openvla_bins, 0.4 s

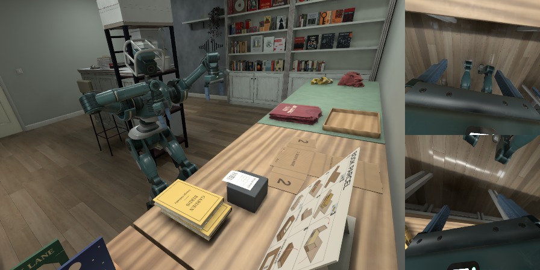R -202 -78 1128, 27 87 42, 11 -46 88, 110. L 73 -230 1167, 8 91 42, -70 35 -62, 110. Base. Camera 546, -8 -91 -42

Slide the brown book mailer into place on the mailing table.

127 131 131 123 142 139 255 128 128 128 128 128 128 255 128 128 128
